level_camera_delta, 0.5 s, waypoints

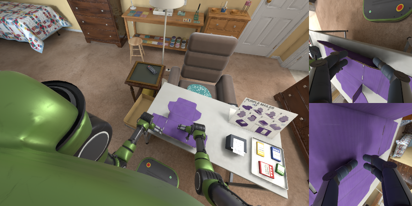R 230 966 354, -57 71 42, -70 -68 20, 12, tips 0 -15 146, 12 14 147, -12 14 147. L 25 923 309, 56 80 -20, -71 59 39, 60, tips 0 39 146, 12 -38 147, -12 -38 146. Base. Camera 1713, 0 84 54, 100 0 0

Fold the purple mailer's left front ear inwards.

R499509496499500500527t500474504i500501500m500501500 L532500556500500500501t500500500m500500500 B500500500
